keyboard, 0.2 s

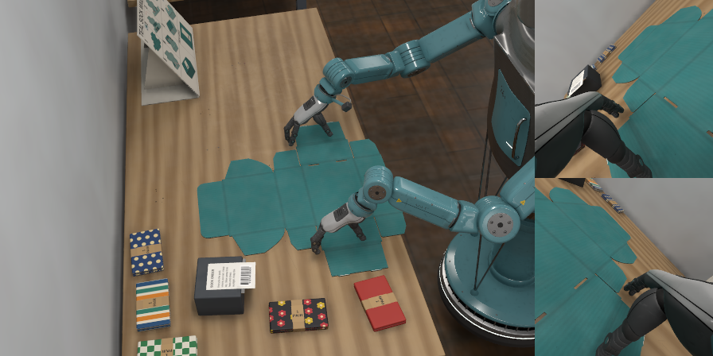R 35 1305 1465, 8 100 1, -99 8 -14, 96, tips 15 -12 123, 21 106 124, 4 106 125. L 91 1305 1064, 9 100 1, 99 -10 14, 96, tips 15 12 123, 21 -106 124, 4 -106 125. Base. Camera 2119, -5 71 71, 100 7 0

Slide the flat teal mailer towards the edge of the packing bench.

R> d7 f19 w2 L> d6 f18 w1
